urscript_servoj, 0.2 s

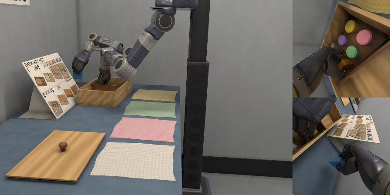R joints -21 48 46 67 8 -94 -110, 610 -125 127, 37 -2 -93, 5 100 0, 19, tips 15 29 124, 21 62 125, 4 63 125, -12 62 121, -28 59 109. L joints 16 40 -75 85 41 -64 -50, 455 -57 52, 41 14 -90, 14 97 22, 27, tips 15 -26 125, 21 -68 125, 4 -68 125, -12 -68 122, -27 -66 109. Torso joints 636. Base. Camera 34 1750 475, 8 -96 -26, -100 -8 2
servoj([-0.3727, 0.8409, 0.8090, 1.1659, 0.1429, -1.6395, -1.9202]) # right
rq_move(205) # right
set_thumb([0.015, 0.029, 0.124]) # right
set_index([0.021, 0.062, 0.125]) # right
set_middle([0.004, 0.063, 0.125]) # right
set_ring([-0.012, 0.062, 0.121]) # right
set_little([-0.028, 0.059, 0.109]) # right
servoj([0.2818, 0.6948, -1.3037, 1.4834, 0.7083, -1.1173, -0.8686]) # left
rq_move(182) # left
set_thumb([0.015, -0.026, 0.125]) # left
set_index([0.021, -0.068, 0.125]) # left
set_middle([0.004, -0.068, 0.125]) # left
set_ring([-0.012, -0.068, 0.122]) # left
set_little([-0.027, -0.066, 0.109]) # left
set_torso([0.636])
set_base([0.000, 0.000, 0.0000])

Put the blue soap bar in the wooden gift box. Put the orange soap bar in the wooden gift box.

servoj([-0.3731, 0.8408, 0.8089, 1.1670, 0.1431, -1.6400, -1.9200]) # right
rq_move(244) # right
set_thumb([0.015, 0.049, 0.118]) # right
set_index([0.021, 0.050, 0.121]) # right
set_middle([0.004, 0.059, 0.123]) # right
set_ring([-0.012, 0.059, 0.120]) # right
servoj([0.2790, 0.7022, -1.2976, 1.4939, 0.7118, -1.1310, -0.8622]) # left
set_thumb([0.015, -0.027, 0.125]) # left
set_ring([-0.012, -0.067, 0.122]) # left
